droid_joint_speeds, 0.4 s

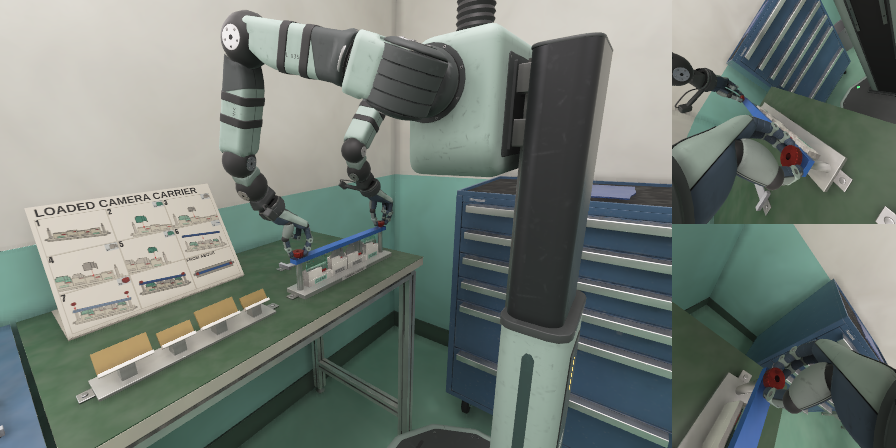R joints 108 -3 33 103 67 -19 105, 398 -196 117, 0 0 -100, -22 -98 0, 23, tips 13 21 104, 21 57 106, 5 56 105, -9 36 47. L joints 115 15 -2 104 -31 -25 -107, 402 160 115, -1 0 -100, 22 97 0, 23, tips 10 -21 104, 21 -55 105, 6 -58 105, -9 -36 47. Torso joints 816. Base. Camera -203 680 391, 65 -72 -25, -75 -66 -4

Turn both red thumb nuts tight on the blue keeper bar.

[-0.23, 0.38, 0.16, -0.71, 0.11, -0.94, 0.92, 0.90, 0.000, 0.000, 0.000, 0.000, -0.003, -0.001, 0.000, 0.000, 0.000, 0.000, 0.000, 0.000, -0.18, -0.70, -0.21, -0.61, -0.21, -1.05, -1.01, 0.90, 0.003, 0.000, 0.000, 0.000, 0.000, 0.000, 0.000, 0.000, 0.000, 0.000, 0.000, 0.000, 0.003, 0.000, 0.000, 0.000]
